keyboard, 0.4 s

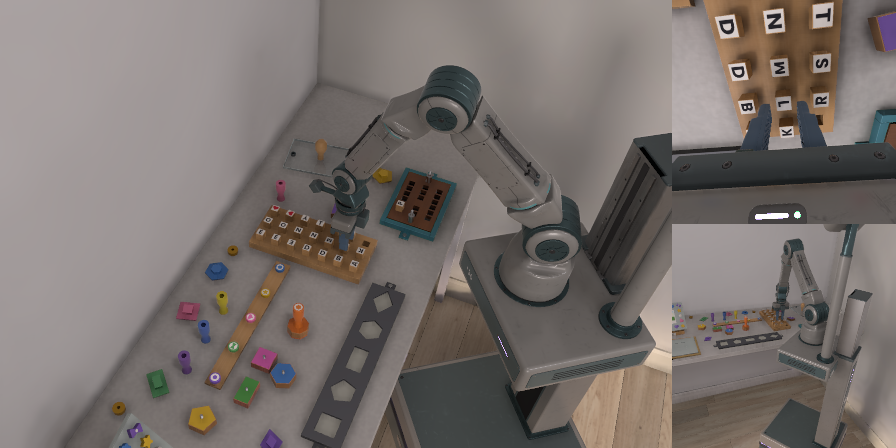R 90 1347 1123, 0 100 0, 38 0 93, 28. Base. Camera 1413, 4 75 66, 100 -5 0

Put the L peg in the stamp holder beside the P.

> f19
